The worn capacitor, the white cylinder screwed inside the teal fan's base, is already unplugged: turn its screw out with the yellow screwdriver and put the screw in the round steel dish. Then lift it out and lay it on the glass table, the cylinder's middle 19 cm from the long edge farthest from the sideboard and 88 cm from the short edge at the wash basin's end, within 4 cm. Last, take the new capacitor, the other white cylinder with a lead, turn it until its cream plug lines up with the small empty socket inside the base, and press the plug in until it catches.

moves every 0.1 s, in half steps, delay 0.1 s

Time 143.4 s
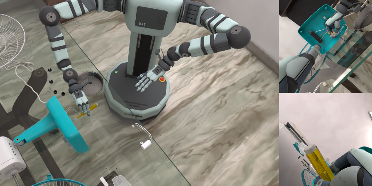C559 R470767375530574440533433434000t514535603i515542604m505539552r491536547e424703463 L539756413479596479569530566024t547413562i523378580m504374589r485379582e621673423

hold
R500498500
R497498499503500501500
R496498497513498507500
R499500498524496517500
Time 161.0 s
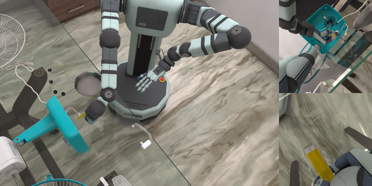C559 R466767379442557558536582456000t514535603i515542604m505539551r491536547e490692426 L539756413479595479569530566024t547413562i523378580m504374589r485379582e621673423

R496496502468504476500 Lm500501500
R496496502468504476500
R496498502468506476500 Lm500497496
R496498502468506476500
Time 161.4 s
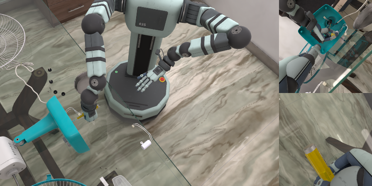C559 R467768378454577544547563438000t514536603i515542604m505539552r491536547e473677431 L539756413479596479569530566023t547413562i523378580m504376592r485379582e621673423

R496498502468506476500
R496498502468506476500
R496500502468504476500t503529483
R496500502468504476500
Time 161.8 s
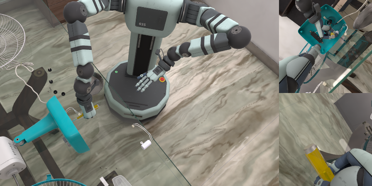C559 R468768378470592525553538424000t514536603i515542604m505539552r491536547e456673439 L539756413479596479569530566024t547413562i523378580m504374589r485379582e621673423

R496500502469506473500
R496500502469506473500
R496502502468504476500
R497502504469504478500
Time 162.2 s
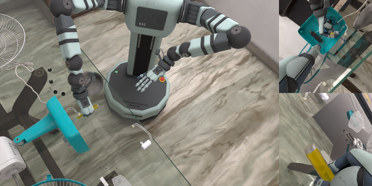C559 R469768377488599503555509417000t514536603i515542604m505539552r491536547e441675448 L539756413479596479569530566024t547413562i523378580m504374589r485379582e621673423

R497502504468504476500
R497502504468504476500
R499502503468504476500
R499502503468504476500
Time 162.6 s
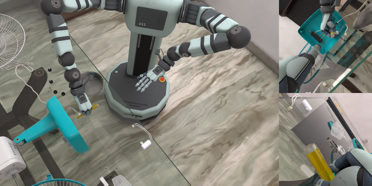C559 R469768376504598480552480417000t514536603i515542604m505539552r491536547e430683457 L539756413479596479569530566024t547413562i523378580m504374589r485379582e621673423

R499502503471504477500
R499500503469502478500
R501500502468502476500
R501500502468504476500
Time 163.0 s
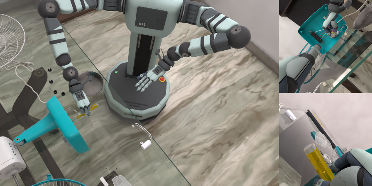C559 R470768376520588458544453423000t514536603i515542604m505539552r491536547e424693463 L539756413479596479569530566024t547413562i523378580m504374589r485379582e621673423

R502500504471504477500 Lm500501500
R501500502481502485500
R503500501 Lm500497496
hold
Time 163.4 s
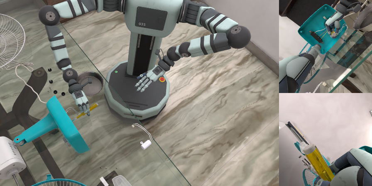C559 R470767375530575441533434433000t514535603i515542604m505539552r491536547e423703464 L539756413479596479569529566023t547413562i523378580m504376592r485379582e621673423

hold
R500498500
R497498499
R496498497507498505500
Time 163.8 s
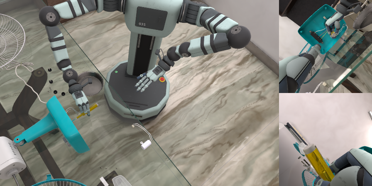C559 R470767375531574441533433433000t514535603i515542604m505539552r491536547e423704463 L539756413479596479569530566024t547413562i523378580m504374589r485379582e621673423

R496498497518498513500
R496500497528496520500
R497500499532496524500
R495500498535496525500
